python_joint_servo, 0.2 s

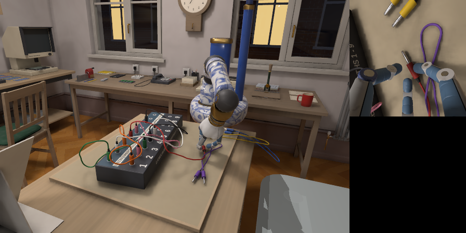R joints -9 67 15 42 -26 101 -22, 589 75 41, -37 -33 -87, 65 58 -50, 25, tips 0 -20 146, 18 10 147, -18 10 147. Torso joints 507. Base. Camera 1405 236 478, -88 -31 -36, -33 94 1
arm.servo_j([-0.157, 1.161, 0.270, 0.725, -0.454, 1.763, -0.375])
arm.gripper.move(0.025)
arm.move_thumb(0.000, -0.020, 0.146)
arm.move_index(0.018, 0.010, 0.147)
arm.move_middle(-0.018, 0.010, 0.147)
torso.move(0.507)
base.move(0.000, 0.000, 0.000)

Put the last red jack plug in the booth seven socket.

arm.servo_j([-0.156, 1.166, 0.269, 0.743, -0.457, 1.740, -0.377])
